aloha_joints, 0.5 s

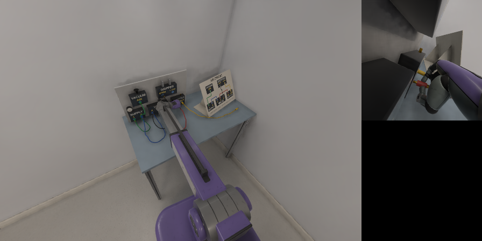R joints -1 80 242 -65 -65 109, 862 -156 48, 38 -34 -86, 10 -91 40, 0, tips 14 37 104, 19 58 103, 7 33 70, -8 29 64, -17 31 56. Torso joints 634. Base. Camera 30 141 775, 65 -26 -72, -37 -93 0
[-0.013, 1.400, 0.242, -1.138, -1.133, 1.900, 0.00, 0.014, 0.037, 0.104, 0.019, 0.058, 0.103, 0.007, 0.033, 0.070, -0.008, 0.029, 0.064, -0.017, 0.031, 0.056, 0.634, 0.000, 0.000, 0.000]

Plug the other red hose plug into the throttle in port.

[-0.015, 1.398, 0.245, -1.139, -1.132, 1.900, 0.00, 0.019, 0.057, 0.089, 0.023, 0.040, 0.089, 0.007, 0.033, 0.069, -0.009, 0.029, 0.062, -0.016, 0.031, 0.057, 0.634, 0.000, 0.000, 0.001]
